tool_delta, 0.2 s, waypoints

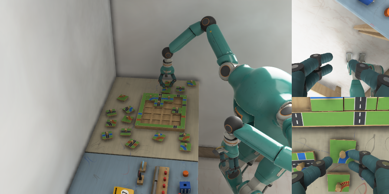R 115 1151 1830, 0 100 0, -99 0 10, 26, tips 0 -22 145, 12 21 147, -12 21 147. L 328 1059 1003, 0 100 -1, -37 1 93, 27, tips 0 23 145, 12 -21 146, -12 -21 146. Base. Camera 1199, -1 56 83, 100 2 0

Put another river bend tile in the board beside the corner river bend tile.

R501501509500500500493t500504500i500496500m500496500 L500500500500500500501t500500500i500500500m500500500
